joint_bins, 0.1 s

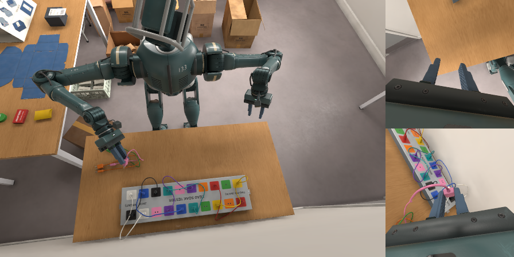R joints 108 77 -100 130 -114 39 -17, 489 -211 278, 76 44 -48, 63 -30 72, 21. L joints 133 98 -101 136 -90 105 1, 315 397 256, 34 12 -93, -52 -80 -30, 42. Torso joints 307. Base. Camera 711 19 1045, -40 8 -91, 10 99 4

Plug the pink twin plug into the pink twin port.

126 129 132 130 127 120 143 0 128 128 128 128 128 128 128 96 128 128 128 128
